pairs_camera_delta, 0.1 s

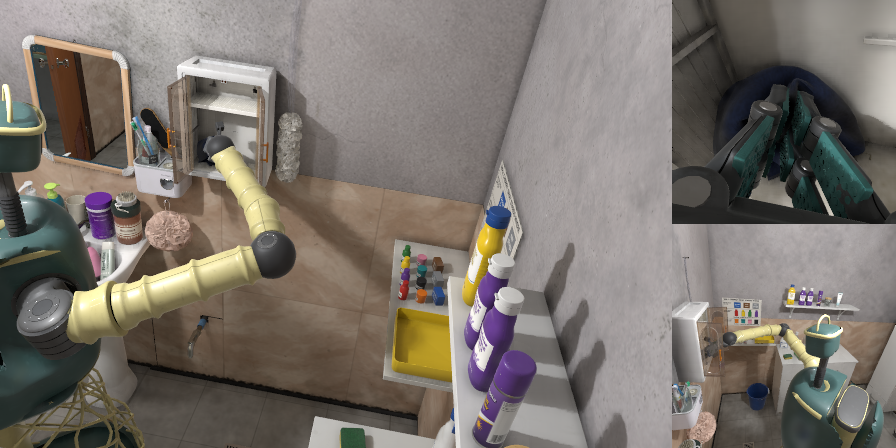R -416 -265 1821, -29 -16 94, 88 34 33, 6. Base. Camera 2110, 11 -83 -55

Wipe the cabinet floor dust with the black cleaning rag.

position x=+0 y=-1 z=+0 rotation rx=+1.0 ry=+2.7 rz=-8.8 grip=-2 | base forward=+0 left=+0 turn_left=+0.0
